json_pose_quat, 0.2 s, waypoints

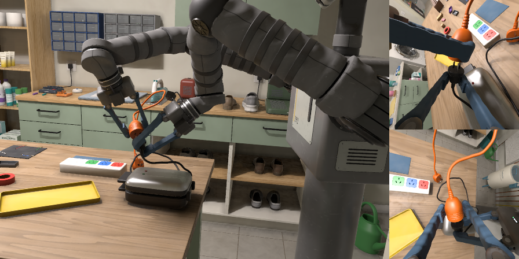R 558 -156 1053, -34 -35 -87, -91 -9 39, 44. L 530 -89 1015, 76 12 -63, -49 -52 -70, 25. Camera 376 899 1341, 0 -97 -26, -100 -1 4
{"right": {"position": [0.558, -0.156, 1.053], "rotation": [0.253, 0.737, -0.626, -0.017], "gripper": 0.044}, "left": {"position": [0.530, -0.089, 1.015], "rotation": [0.256, -0.802, 0.417, -0.343], "gripper": 0.025}}

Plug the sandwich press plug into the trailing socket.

{"right": {"position": [0.558, -0.156, 1.054], "gripper": 0.034}, "left": {"position": [0.533, -0.094, 1.019], "rotation": [0.258, -0.800, 0.420, -0.343], "gripper": 0.000}}
